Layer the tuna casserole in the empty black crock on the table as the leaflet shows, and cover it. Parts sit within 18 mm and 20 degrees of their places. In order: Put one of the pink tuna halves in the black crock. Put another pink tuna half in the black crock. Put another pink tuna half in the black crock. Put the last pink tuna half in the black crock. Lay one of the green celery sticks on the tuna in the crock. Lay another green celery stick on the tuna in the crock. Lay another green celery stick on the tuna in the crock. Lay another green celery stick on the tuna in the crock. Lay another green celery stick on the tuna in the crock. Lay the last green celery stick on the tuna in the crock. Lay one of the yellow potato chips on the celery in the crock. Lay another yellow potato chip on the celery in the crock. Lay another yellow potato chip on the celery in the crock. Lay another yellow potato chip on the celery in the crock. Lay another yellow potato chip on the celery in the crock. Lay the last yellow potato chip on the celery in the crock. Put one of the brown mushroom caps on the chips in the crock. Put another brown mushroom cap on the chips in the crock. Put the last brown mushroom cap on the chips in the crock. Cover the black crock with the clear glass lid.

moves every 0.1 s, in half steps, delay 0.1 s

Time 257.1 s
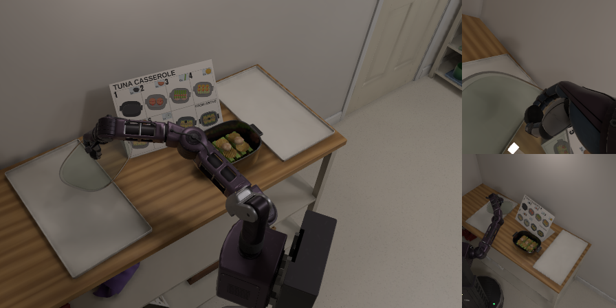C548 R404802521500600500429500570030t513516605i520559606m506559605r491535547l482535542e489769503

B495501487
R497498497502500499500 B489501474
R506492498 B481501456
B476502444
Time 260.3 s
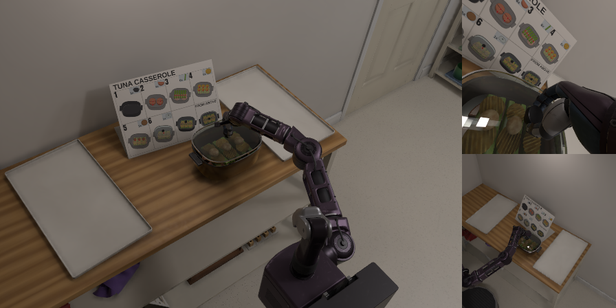C548 R515812560500600500478500598029t512517605i520558606m505559606r491536547l482535542e578774500

R501512496
R499508496
R499504498
hold
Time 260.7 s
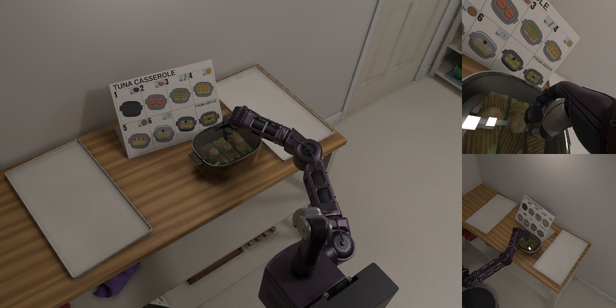C548 R515814560500600500478500598029t512516605i520558606m505559605r491536547l482535542e578775501

hold
Rt501512498i499494499m500495499
R501494498t500501500i500501500m500500501
R501478496t500498500i500502500m500502500
R499456496t500496500i500504500m500504500
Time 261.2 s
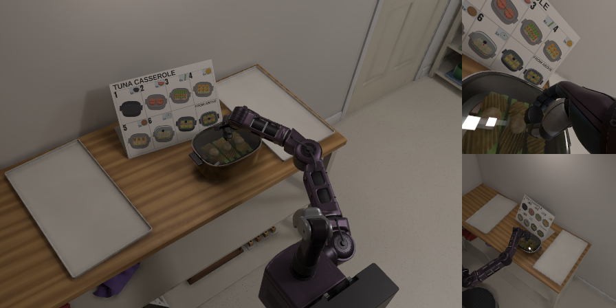C548 R515814560500600500478500598032t513515605i520559606m505559606r491536547l482535542e578774501

R499428496t500490499i500512499m500512499r500499502l500499502
R499410496t500482500i500521500m500520500r500499503
R499410496t500486500r500498506l501498505e472458477
R499426496i500510500l500499503e472458475
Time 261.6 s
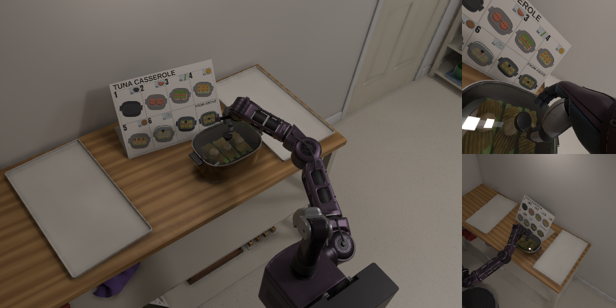C548 R515799560500600500478500598060t512502605i520575606m505574606r491535549l481534544e574768497

R499454496l501498503
Rr500500502l501499502
R501496498r500500502l501499502
hold
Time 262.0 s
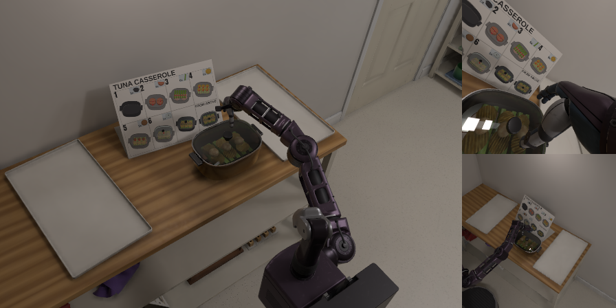C548 R515792560500600500478500598070t512497605i520580606m505580605r491534554l482532548e571764495

Rr500500502l500500501
hold
hold
R499500498l500501501
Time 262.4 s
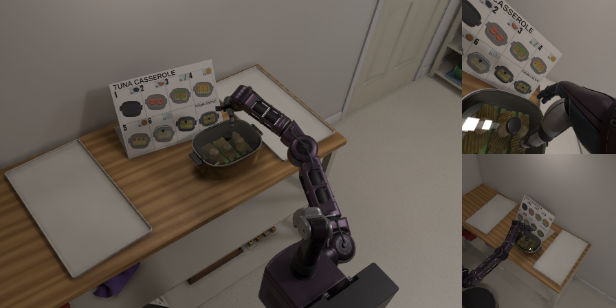C548 R515792560500600500478500598070t512497605i520580606m505580605r492534555l482532549e571764495

hold
hold
hold
hold
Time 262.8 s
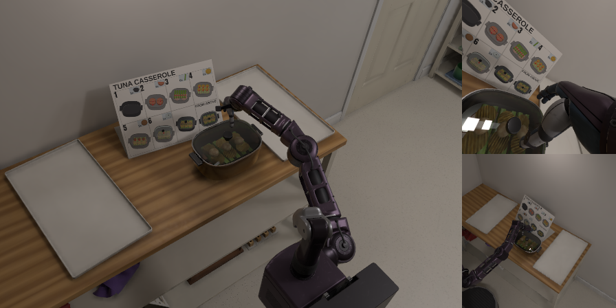C548 R515792560500600500478500598070t512497605i520580606m505580605r492534556l482533550e571764495

done
